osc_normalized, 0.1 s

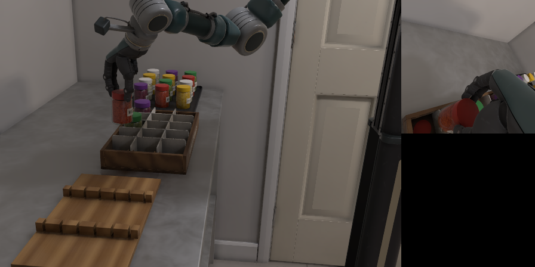R 567 61 169, 0 -1 -100, 70 -71 1, 39, tips 15 19 124, 24 72 125, 6 74 126, -10 43 56, -22 42 51. Base. Camera 316 1021 446, 6 -93 -36, -100 -8 3

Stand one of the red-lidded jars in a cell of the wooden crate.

[-0.005, 0.058, 0.000, 0.000, 0.000, 0.000, 0.50, 0.000, 0.000, 0.000, 0.000, 0.000, 0.000, 0.000, 0.000, 0.000, 0.000, 0.000, 0.000, 0.000, 0.000, 0.000, 0.000, 0.000, 0.000]
